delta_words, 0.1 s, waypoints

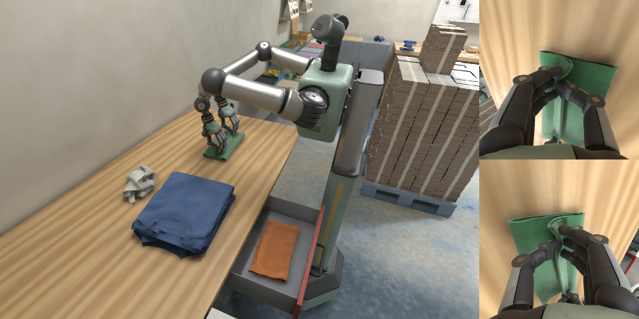R -17 723 1379, 35 93 -14, 87 -37 -32, 3, tips 0 -7 142, 23 8 145, 0 13 147, -23 7 145. L -79 725 1186, 35 93 -15, -87 38 32, 2, tips 0 6 143, 23 -4 144, 0 -13 148, -23 -7 145. Base. Camera 1635, 2 55 83, 100 -3 0

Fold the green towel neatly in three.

R left 4 down 5 away 2 close 2t500507497i500499499m500491497r500498499 L left 4 down 3 away 1 tipaway 0 close 2t500492497i500501499m500510496r500504498 B499500500
